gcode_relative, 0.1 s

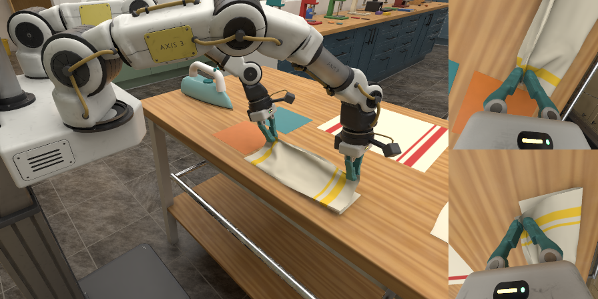R 509 -518 929, 1 -17 -99, -100 -3 0, 2. L 492 -274 931, 11 -43 -90, -98 -21 -2, 2. Camera -76 -713 1344, 55 63 -54, 75 -66 0

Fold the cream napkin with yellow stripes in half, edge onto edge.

T1 G91 G1 X-1.7 Y0.0 Z4.2 A0.3 B0.0 C0.0 S2.8
T2 G91 G1 X-1.5 Y0.3 Z4.4 A0.6 B0.1 C-0.2 S0.0
